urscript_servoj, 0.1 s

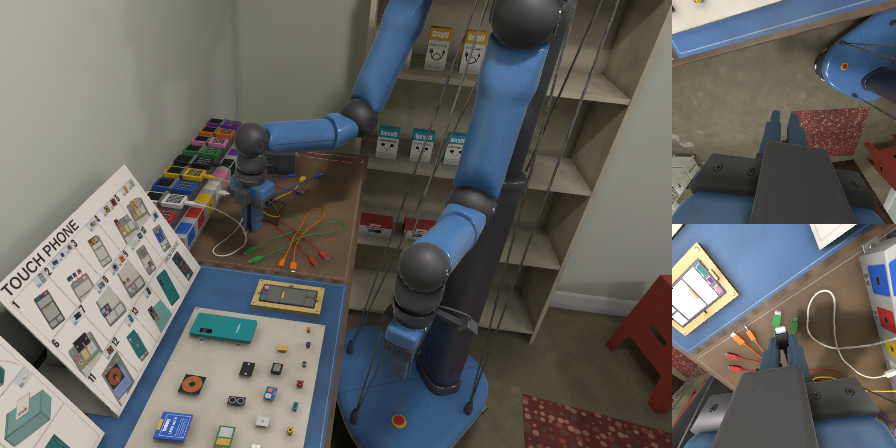R joints -24 19 80 0 -99 -22, 511 -26 102, 0 0 -100, 71 -70 0, 15. L joints 46 0 106 0 -106 -92, 324 468 112, 0 0 -100, -72 -70 0, 13. Torso joints 831. Base. Camera 649 984 792, -27 -79 -55, -96 28 8
servoj([-0.4132, 0.3241, 1.4015, 0.0033, -1.7239, -0.3794]) # right
rq_move(215) # right
servoj([0.8024, -0.0022, 1.8586, 0.0007, -1.8587, -1.6022]) # left
rq_move(219) # left
set_torso([0.831])
set_base([0.000, 0.000, 0.0000])

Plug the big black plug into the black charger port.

servoj([-0.3173, 0.2508, 1.5221, 0.0037, -1.7705, -0.3267]) # right
rq_move(255) # right
servoj([0.8019, -0.0038, 1.8618, 0.0004, -1.8594, -1.6018]) # left
